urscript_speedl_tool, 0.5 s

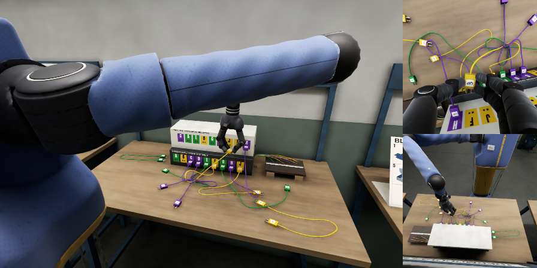R 131 473 963, -1 100 5, -85 -4 53, 18, tips 0 -21 175, 15 21 178, -15 19 177. Base. Camera 667, -1 38 92, 100 2 0

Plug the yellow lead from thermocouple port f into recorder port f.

speedl(in_tool([-0.134, -0.006, 0.048, -0.02, 0.01, -0.53]), a=5)
rq_move(248)
set_thumb([0.000, 0.000, 0.000])
set_index([0.000, 0.000, 0.000])
set_middle([0.000, 0.000, 0.000])
set_base([0.000, 0.000, -0.002])
